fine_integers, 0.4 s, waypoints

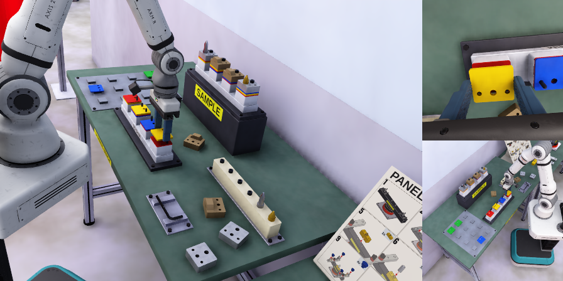R 354 -198 95, -1 0 -100, 55 84 0, 55. Base. Camera -458 -724 691, 77 35 -53, 48 -87 13
35412,-19821,9464,-8927,-30045,26,5499,0,0,0

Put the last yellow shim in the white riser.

35400,-19829,7672,-9067,-30016,31,7021,-5,-3,-6
